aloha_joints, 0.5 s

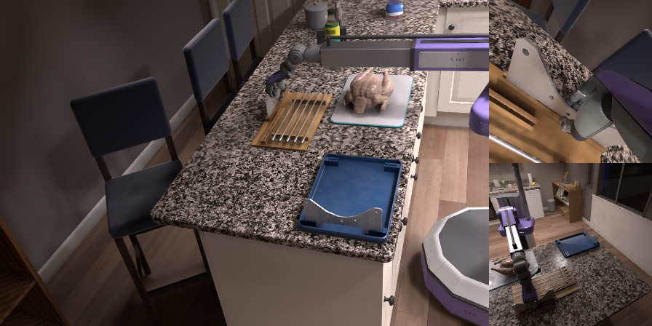R joints -18 90 312 -1 -53 2, 907 295 57, 0 0 -100, 96 28 0, 17, tips 15 31 122, 21 63 123, 4 64 123, -13 64 119, -28 66 108. Torso joints 672. Base. Camera -232 1699 1072, 57 -57 -59, -78 -61 -16
[-0.317, 1.566, 0.312, -0.020, -0.918, 0.040, 0.18, 0.015, 0.031, 0.122, 0.021, 0.063, 0.123, 0.004, 0.064, 0.123, -0.013, 0.064, 0.119, -0.028, 0.066, 0.108, 0.672, 0.000, 0.000, 0.000]

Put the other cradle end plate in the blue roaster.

[-0.317, 1.566, 0.312, -0.020, -0.918, 0.040, 0.07, 0.015, 0.036, 0.122, 0.021, 0.057, 0.122, 0.004, 0.059, 0.123, -0.013, 0.057, 0.119, -0.028, 0.058, 0.108, 0.673, 0.000, 0.000, 0.000]
